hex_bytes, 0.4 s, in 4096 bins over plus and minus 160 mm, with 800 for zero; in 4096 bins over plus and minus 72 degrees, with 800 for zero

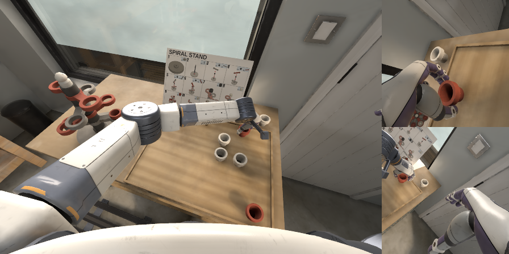R 450 244 179, 0 100 0, 0 0 100, 96, tips 15 -12 123, 21 106 124, 4 106 125, -13 107 122, -28 104 102. L 253 542 412, -10 98 14, -85 -1 -53, 55, tips 15 -11 125, 24 -81 126, 7 -80 125, -10 -40 65, -21 -39 59. Base. Head 0 52. Camera 593, 0 79 62, 100 0 0

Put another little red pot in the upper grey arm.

800800800800800800000800800800800800800800800800800800800800800800800800800800800800A398027E2800800850800800802802800800800800800800800800800800800
